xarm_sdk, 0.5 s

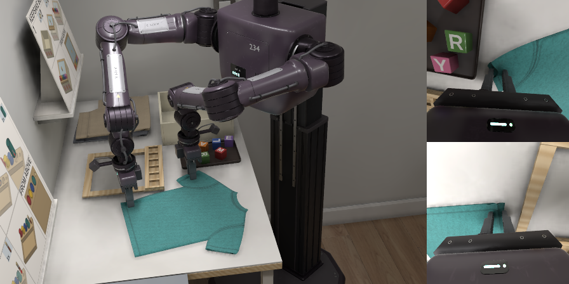R 487 -173 14, 1 0 -100, -46 -89 -1, 18. L 263 -138 15, 0 -1 -100, 47 88 -1, 19. Base. Camera 1280 1072 1096, -58 -63 -52, -71 70 -5
right.set_servo_cartesian([487.5, -173.4, 14.2, -179.6, -0.3, -27.4])
right.set_gripper_position(143)
left.set_servo_cartesian([262.8, -137.5, 14.5, -179.6, 0.0, 152.2])
left.set_gripper_position(146)
base.move(0.0, 0.0, 0.0)

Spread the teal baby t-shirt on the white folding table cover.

right.set_servo_cartesian([489.2, -170.5, 12.3, -179.8, 0.0, -27.4])
right.set_gripper_position(88)
left.set_servo_cartesian([264.4, -132.3, 11.9, -179.8, 0.1, 152.2])
left.set_gripper_position(87)
base.move(0.0, 0.1, 0.0)
